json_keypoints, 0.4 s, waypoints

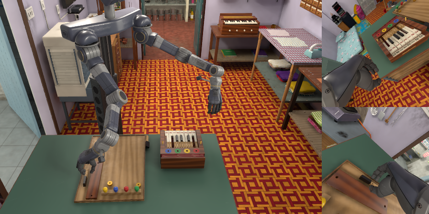R 421 -538 900, -5 -5 -100, -68 -73 7, 20, tips 15 29 125, 24 64 125, 7 64 125, -10 40 66, -21 39 60. L 647 198 991, -13 5 -99, -64 76 12, 20, tips 15 -29 124, 21 -64 125, 4 -64 126, -12 -65 122, -28 -67 109. Base. Camera 1282 -954 1890, -55 62 -56, 75 67 0
{"right": {"points": [427.7, -531.7, 1019.3, 434.8, -523.3, 898.1, 407.6, -552.1, 901.1], "thumb": [15.4, 29.3, 124.7], "index": [23.9, 63.9, 125.4], "middle": [6.7, 64.2, 124.9], "ring": [-9.8, 40.1, 66.2], "little": [-21.3, 38.6, 59.7]}, "left": {"points": [663.0, 192.6, 1109.4, 634.2, 213.4, 993.1, 659.8, 182.9, 988.2], "thumb": [14.8, -29.1, 124.4], "index": [20.9, -64.1, 125.0], "middle": [4.1, -64.3, 125.5], "ring": [-12.4, -64.9, 121.7], "little": [-27.6, -67.3, 109.4]}, "base": [0.0, 0.0, 0.000]}

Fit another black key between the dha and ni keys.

{"right": {"points": [417.7, -552.9, 999.5, 425.1, -544.1, 878.3, 397.3, -573.5, 881.3], "thumb": [15.5, 29.0, 124.7], "index": [23.9, 64.7, 125.4], "ring": [-9.9, 40.1, 65.6], "little": [-20.7, 38.8, 59.1]}, "left": {"points": [663.0, 192.2, 1109.5, 634.3, 212.8, 993.1, 659.5, 182.6, 988.3], "thumb": [14.6, -29.7, 124.8], "index": [20.9, -64.3, 125.1], "middle": [4.2, -65.0, 124.9], "little": [-27.6, -67.4, 109.4]}, "base": [0.0, 0.2, 0.000]}
